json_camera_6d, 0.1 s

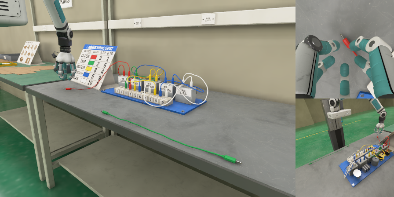R -495 -130 1164, -9 95 29, 98 4 19, 38, tips 0 -27 146, 26 -8 147, 16 22 147, -16 22 147, -26 -9 146. Camera 302, 2 -96 -29
{"arm": {"position": [-0.495, -0.130, 1.164], "rotation": [-0.170, -0.297, 0.940, 0.981, 0.035, 0.188], "gripper": 0.038, "thumb": [0.000, -0.027, 0.146], "index": [0.026, -0.008, 0.147], "middle": [0.016, 0.022, 0.147], "ring": [-0.016, 0.022, 0.147], "little": [-0.026, -0.009, 0.146]}}

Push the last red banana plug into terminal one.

{"arm": {"position": [-0.497, -0.118, 1.167], "rotation": [-0.138, -0.285, 0.948, 0.985, 0.057, 0.161], "gripper": 0.038, "thumb": [0.000, -0.027, 0.147], "index": [0.025, -0.008, 0.147], "middle": [0.016, 0.022, 0.147], "ring": [-0.016, 0.021, 0.147], "little": [-0.026, -0.009, 0.146]}}
